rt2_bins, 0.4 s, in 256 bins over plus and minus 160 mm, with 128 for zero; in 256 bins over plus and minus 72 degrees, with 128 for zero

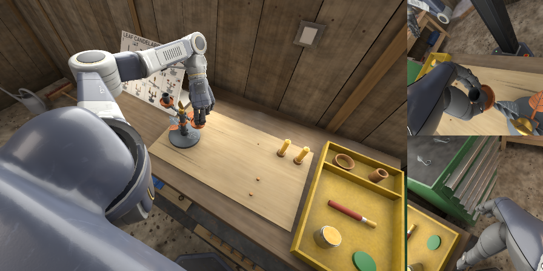R 288 -405 205, 51 47 -72, 33 -88 -34, 96, tips 15 -12 123, 21 106 124, 4 106 125, -13 107 122, -28 104 102. L 437 381 191, 0 0 -100, 57 82 0, 24, tips 14 -26 125, 24 -66 125, 6 -65 125, -10 -43 56, -22 -41 51. Base. Head 41 51. Camera 91 51 690, 47 41 -78, 66 -75 0

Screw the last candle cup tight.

0 128 128 128 128 128 128 0 128 128 128 128 128 128 128 128 128 128 128 128 128 128 128 128 128 128 128 128 128 163 129 135 128 128 122 128 128 122 128 128 128 128 128 128 128 128 128 128 128 128
